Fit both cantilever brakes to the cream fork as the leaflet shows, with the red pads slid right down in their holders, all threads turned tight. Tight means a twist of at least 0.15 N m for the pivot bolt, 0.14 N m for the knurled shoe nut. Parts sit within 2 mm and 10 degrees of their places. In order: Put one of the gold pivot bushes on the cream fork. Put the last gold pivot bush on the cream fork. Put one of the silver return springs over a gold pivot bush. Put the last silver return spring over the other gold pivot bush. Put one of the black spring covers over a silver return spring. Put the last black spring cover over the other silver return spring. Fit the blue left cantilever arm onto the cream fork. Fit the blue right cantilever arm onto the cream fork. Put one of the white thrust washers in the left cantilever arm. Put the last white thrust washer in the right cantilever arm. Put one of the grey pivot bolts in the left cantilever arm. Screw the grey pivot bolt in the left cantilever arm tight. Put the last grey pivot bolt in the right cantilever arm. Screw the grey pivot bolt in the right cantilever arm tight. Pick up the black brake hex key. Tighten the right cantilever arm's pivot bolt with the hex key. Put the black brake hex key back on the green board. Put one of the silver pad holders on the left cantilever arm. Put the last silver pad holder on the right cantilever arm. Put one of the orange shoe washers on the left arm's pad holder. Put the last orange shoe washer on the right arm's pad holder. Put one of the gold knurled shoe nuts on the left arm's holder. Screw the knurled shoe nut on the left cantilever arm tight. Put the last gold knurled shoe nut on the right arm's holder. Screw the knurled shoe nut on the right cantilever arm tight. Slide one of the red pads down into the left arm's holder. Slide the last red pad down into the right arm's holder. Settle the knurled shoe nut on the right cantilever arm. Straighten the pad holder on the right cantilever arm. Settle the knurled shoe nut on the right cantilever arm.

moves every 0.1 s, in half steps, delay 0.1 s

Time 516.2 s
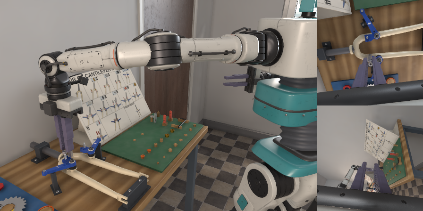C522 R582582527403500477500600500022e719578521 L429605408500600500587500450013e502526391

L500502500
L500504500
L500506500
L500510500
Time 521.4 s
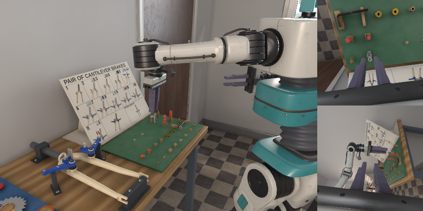C522 R582582527403500477500600500022e719578521 L495615509494600503451500413023e491536433

L502516501500502500500
L503524500
L503526500
L503522500501502498500
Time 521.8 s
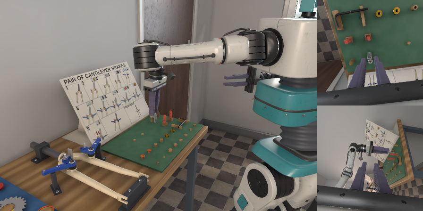C522 R582582527403500477500600500022e719578521 L495619509494600503450500414023e491537433

L500514500
L498508499500500500500
L500504500
hold
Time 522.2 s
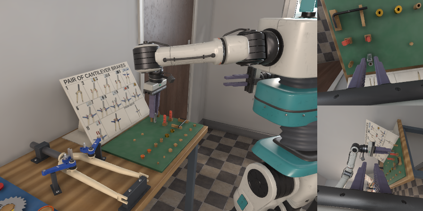C522 R582582527403500477500600500022e719578521 L495622509495600503449500414023e491538433

hold
L500500500500500500477
hold
hold
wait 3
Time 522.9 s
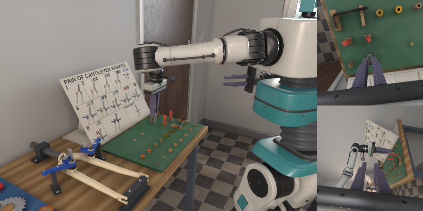C522 R582582527403500477500600500022e719578521 L495622509495600503449500414013e491538434

hold
L498500499496500495500
L499498502493500490500
L499492502
L500486500
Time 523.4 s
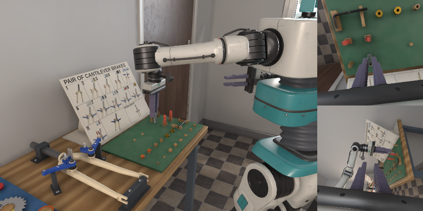C522 R582582527403500477500600500022e719578521 L495621509500600500449500414013e492538436

L500482500
L500480500
L500468500501498498500
L498458496500492497500
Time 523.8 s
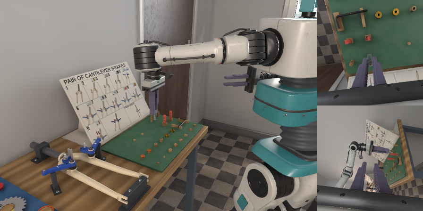C522 R582582527403500477500600500022e719578521 L495617509500600500449500414013e491537434

L492464487498476499500
L485474477499458502500
L476478462500444500500
L467480453500436500500
